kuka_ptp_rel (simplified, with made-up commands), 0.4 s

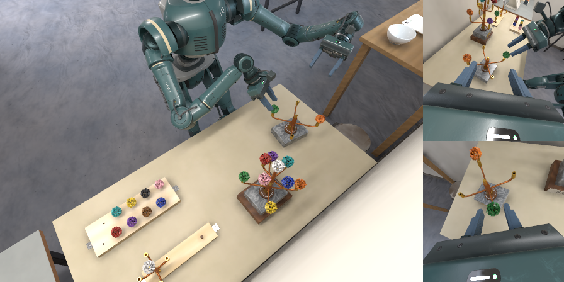R joints 60 18 -57 116 -144 96 48, 484 6 180, 59 27 -76, 41 -91 0, 44. L joints 53 33 -10 82 -83 99 -48, 538 208 270, 14 -86 -49, -99 -16 1, 70. Torso joints 377. Base. Camera 834 -591 945, -42 33 -85, 65 76 -3

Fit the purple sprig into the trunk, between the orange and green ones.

R: PTP_REL {A1 5.46, A2 12.22, A3 1.62, A4 7.90, A5 7.92, A6 2.41, A7 6.69}
R: GRIP(50.2)
L: PTP_REL {A1 0.06, A2 0.01, A3 0.01, A4 -0.03, A5 0.03, A6 0.04, A7 0.03}
